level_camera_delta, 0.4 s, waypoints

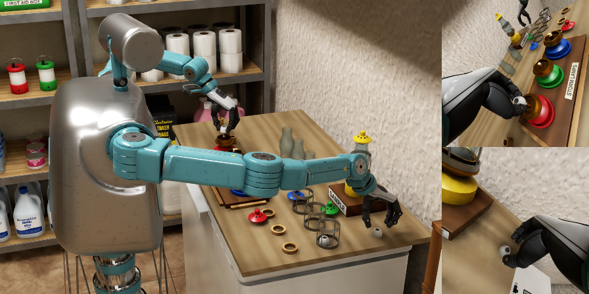R 415 897 1353, 0 100 0, 98 0 19, 41, tips 15 19 124, 21 75 126, 4 74 126. L -5 808 1814, 0 100 1, -94 0 33, 18, tips 15 -26 124, 21 -58 126, 4 -60 125. Base. Camera 957, -1 44 90, 100 2 0

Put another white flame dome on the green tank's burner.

R500503500500500500494t501504500i500494499m500496499 L500502500500499500485t501487497i499508498m500506498 B500500500
